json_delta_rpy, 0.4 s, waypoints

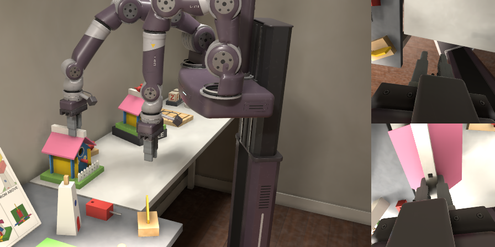R 520 -40 177, 1 -1 -100, -51 -86 0, 17. L 268 128 151, 0 0 -100, -51 -86 0, 22. Base. Camera 397 1406 734, -17 -92 -34, -98 17 4

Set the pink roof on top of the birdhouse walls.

{"right": {"position": {"x": 0.1, "y": -0.1, "z": -16.5}, "rotation": {"roll": 0.0, "pitch": 0.1, "yaw": 0.3}, "grip": 0.00}, "left": {"position": {"x": 0.1, "y": -0.5, "z": 0.1}}, "base": {"forward": 0.0, "left": 0.1, "turn_left": 0.0}}
